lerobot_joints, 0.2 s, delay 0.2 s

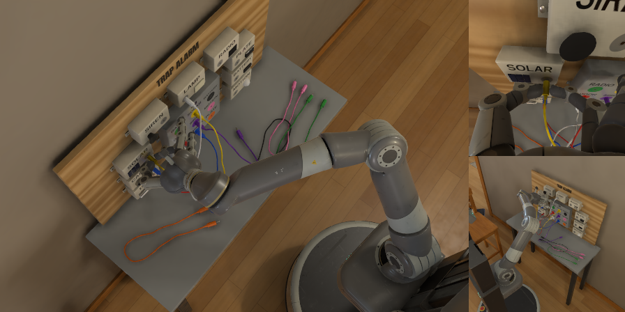R joints 12 38 75 90 106 -69 9, 721 360 258, 83 10 -55, 12 -99 0, 10, tips 0 -19 159, 30 126 155, 0 15 161, -30 126 156. Torso joints 497. Base. Camera 234 574 1490, 26 -28 -92, -70 -71 3
{"j1.pos": 12.4, "j2.pos": 37.7, "j3.pos": 74.8, "j4.pos": 90.1, "j5.pos": 106.3, "j6.pos": -69.3, "j7.pos": 8.6, "grip.pos": 7, "thumb_x.pos": 0.0, "thumb_y.pos": -19.0, "thumb_z.pos": 158.8, "index_x.pos": 30.3, "index_y.pos": 125.9, "index_z.pos": 155.2, "middle_x.pos": 0.0, "middle_y.pos": 14.6, "middle_z.pos": 161.0, "ring_x.pos": -30.3, "ring_y.pos": 126.1, "ring_z.pos": 155.7, "t1.pos": 497.1, "forward.pos": 0.0, "left.pos": 0.0, "turn_left.pos": 0.0}

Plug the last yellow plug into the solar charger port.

{"j1.pos": 13.2, "j2.pos": 35.3, "j3.pos": 74.2, "j4.pos": 94.2, "j5.pos": 103.0, "j6.pos": -68.0, "j7.pos": 13.9, "grip.pos": 15, "thumb_x.pos": 0.0, "thumb_y.pos": -24.0, "thumb_z.pos": 157.8, "index_x.pos": 30.3, "index_y.pos": 125.8, "index_z.pos": 155.6, "middle_x.pos": 0.0, "middle_y.pos": 21.6, "middle_z.pos": 160.0, "ring_x.pos": -30.3, "ring_y.pos": 126.5, "ring_z.pos": 155.1, "t1.pos": 497.0, "forward.pos": 0.0, "left.pos": 0.0, "turn_left.pos": 0.0}
